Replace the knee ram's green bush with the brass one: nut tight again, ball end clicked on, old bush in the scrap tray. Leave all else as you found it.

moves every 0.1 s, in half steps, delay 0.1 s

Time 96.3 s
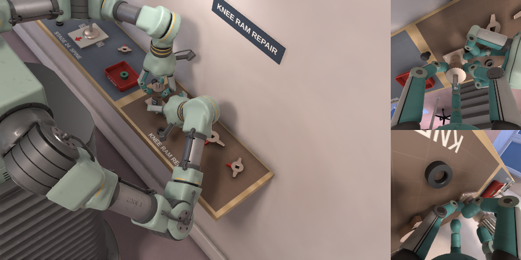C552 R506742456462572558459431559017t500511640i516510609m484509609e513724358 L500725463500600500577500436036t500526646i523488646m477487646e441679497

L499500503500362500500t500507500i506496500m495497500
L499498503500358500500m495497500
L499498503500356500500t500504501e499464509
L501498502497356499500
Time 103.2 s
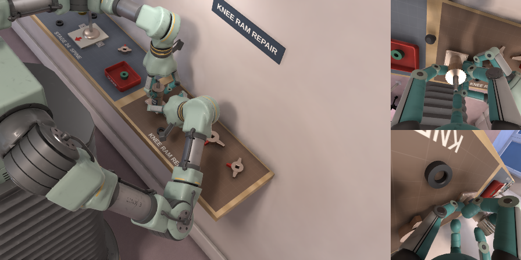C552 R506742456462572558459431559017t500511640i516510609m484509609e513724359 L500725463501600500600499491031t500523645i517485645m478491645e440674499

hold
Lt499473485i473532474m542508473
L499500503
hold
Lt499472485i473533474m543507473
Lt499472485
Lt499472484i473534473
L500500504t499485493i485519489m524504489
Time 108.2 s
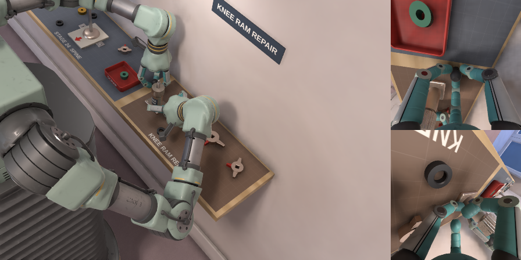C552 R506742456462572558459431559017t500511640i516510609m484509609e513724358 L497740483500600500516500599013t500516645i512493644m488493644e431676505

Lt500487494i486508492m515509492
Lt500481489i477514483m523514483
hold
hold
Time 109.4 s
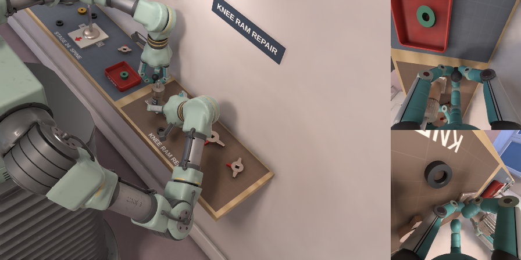C552 R506742456462572558459431559017t500511640i516510609m484509609e513724358 L497732482501600500516500599010t500514645i511493644m489494644e431669507

L502382464509500475500
L505382441508500479500
L509400424503500492500
L515440418495500513500
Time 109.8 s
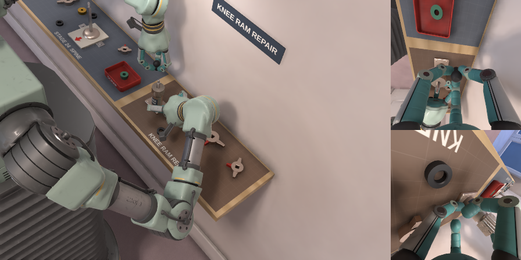C552 R506742456462572558459431559017t500511640i516510609m484509609e513724358 L498710474513599505516493598010t500514645i511493644m489494644e432656508

L516480426489500526500
L512514447489500526500
L506526469
L500522489
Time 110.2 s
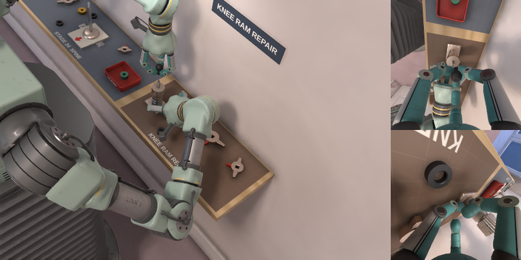C552 R506742456462572558459431559017t500511640i516510609m484509609e513724359 L500708463501600501516499599010t500514645i511493644m489494644e441652501

L499512498
hold
Lt500482489m521511485
hold
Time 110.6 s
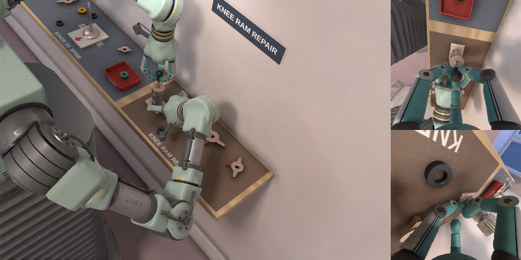C552 R506742456462572558459431559017t500511640i516510609m484509609e513724358 L500711462500600500516500599010t500514645i511493644m489494644e441653500

hold
L499504503
L499510503
L499514503
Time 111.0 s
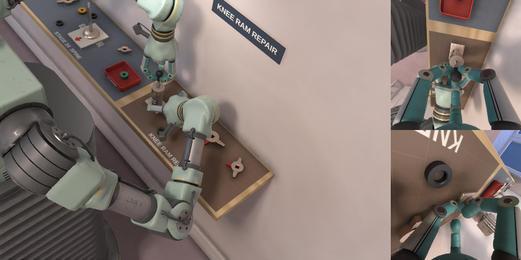C552 R506742456462572558459431559017t500511640i516510609m484509609e513724358 L500711462500600500516500599010t500513645i511493644m490493644e441654500

L499516503
L499518503
L498520501
L498524501
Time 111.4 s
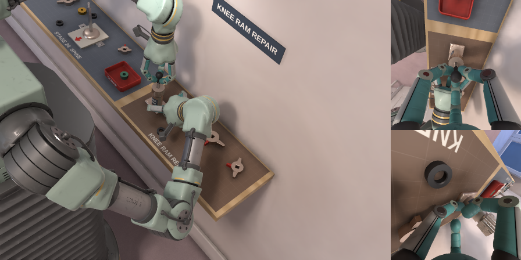C552 R506742456462572558459431559017t500511640i516510609m484509609e513724358 L500713463500600500516500599009t500513645i511493644m490493644e441655501

L500526500
L498530501
L498532501i480513486m520510487
L498526501t500482490i479512485m519512486
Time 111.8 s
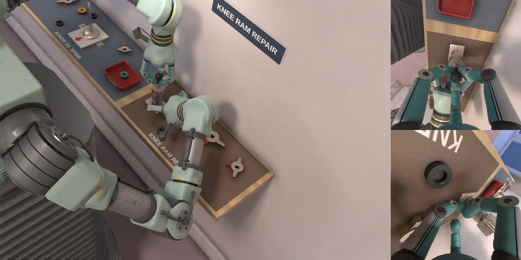C552 R506742456462572558459431559017t500511640i516510609m484509609e513724359 L500716463501600500516500599009t500513645i511493644m491494643e441657500

hold
hold
hold
L498508501t500491496i489507494m510506495
L498498501t500499500i499500500m500500501
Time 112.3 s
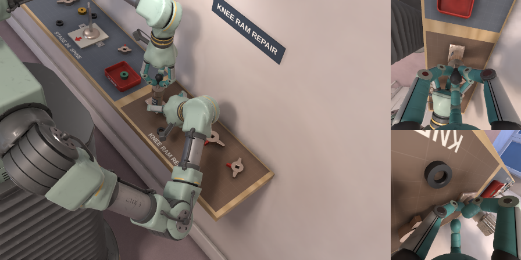C552 R506742456462572558459431559017t500511640i516510609m484509609e513724359 L500716463501600500517500599009t500513645i511493644m491494643e441657500

L498496501t500501500i501499500m499499500
L498498501500502500500t500502500i502499500m498499500
Lt500503499i502499499m497499499
L498496501t500499499i499501499m501501499
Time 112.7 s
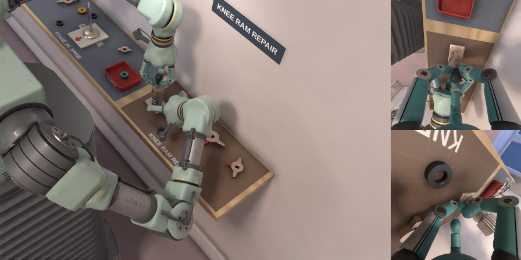C552 R506742456462572558459431559017t500511640i516510609m484509609e513724358 L500716463500600500517500599015t500516645i513491644m489493644e441657500

L498478501t500508500i507496501m492496501
R497534497 L496458502t500518501i516491502m483491502
R498518494 L488440503500500496500t500520502i518490503m481490503
R499500492 L473434503502500490500t500514501m486492502
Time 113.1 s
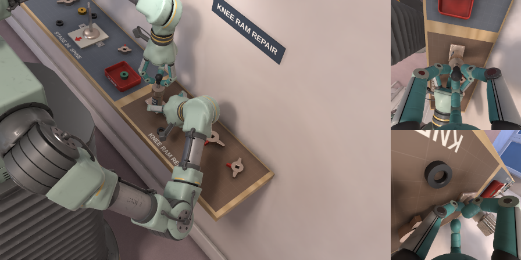C552 R506741456462572557459431559016t500510641i516510609m484509609e513723359 L500710463501600500517500598044t500532646i525485646m475486645e441652501

R501482487 L446432506508500477500
R504470479t500459514 L417432505511500465500i503499500m496498501e417464555
R511458459t500462511 L400434505514500457500
R513448443t500477506 L398438504514500457500
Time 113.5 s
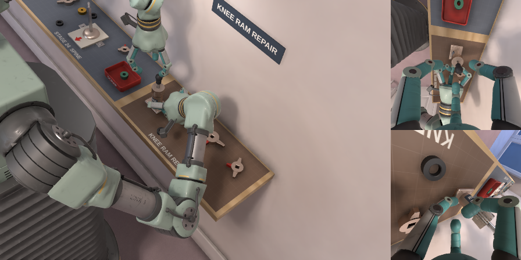C552 R507737454462574556458432561021t500483654i516510609m484509609e518720357 L491700464515599505517492598058t500538646i532481647m468482646e428645510

R517434421t500488502 L410448503513500464500
R518428410t500508499e538454425 L430462499510500472500
R522426404t500522495e533450419 L458478498
R522430408t500523494
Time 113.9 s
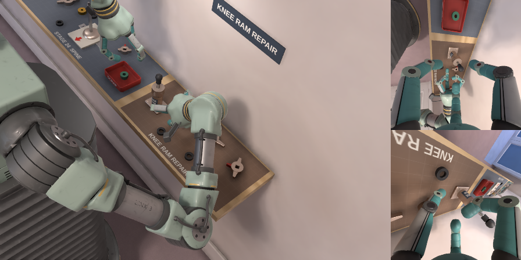C552 R510726441463574556458433561028t500472656i516510609m484509609e524712344 L477691465537592512514482597059t500538646i532481646m467481647e415640515

R519442422t500518494 L496496500500500500500
R513456443t500512495
R505474465t500509495
hold
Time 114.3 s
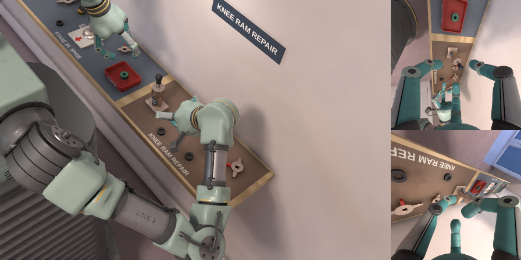C552 R513717428463574555458433561012t500496649i516510609m484509609e528704333 L476691465538592513513481597059t500538646i532481646m467481647e414639515

hold
hold
hold
hold
hold
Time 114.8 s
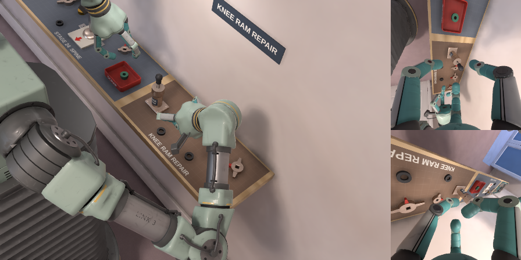C552 R514716427462574555458433561009t500500646i516510609m484509609e528704332 L476691465537592513513481597059t500538646i532481646m467481647e414639515

L495498498
hold
hold
hold
hold
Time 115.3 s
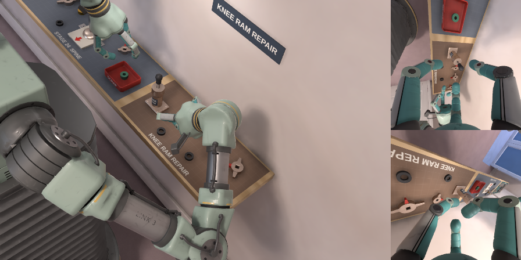C552 R514716427462574555458433561009t500500646i516510609m484509609e528704332 L475691465537592513513481597059t500538646i532481646m467481647e414639515

hold
hold
hold
hold
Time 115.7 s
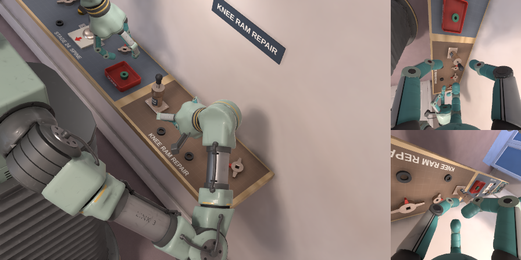C552 R514716427462574555458433561009t500500646i516510609m484509609e528704332 L475691465537592513513481597059t500538646i532481646m467481647e414639515

hold
hold
hold
hold
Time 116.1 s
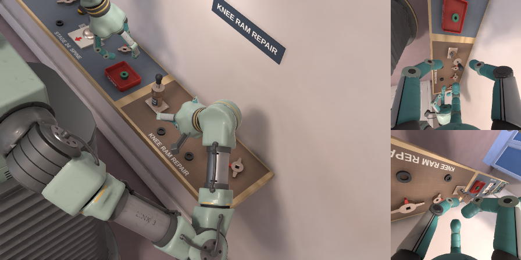C552 R514716427462574555458433561009t500500646i516510609m484509609e528704332 L475691465537592513513481597059t500538646i532481646m467481647e414639515

done
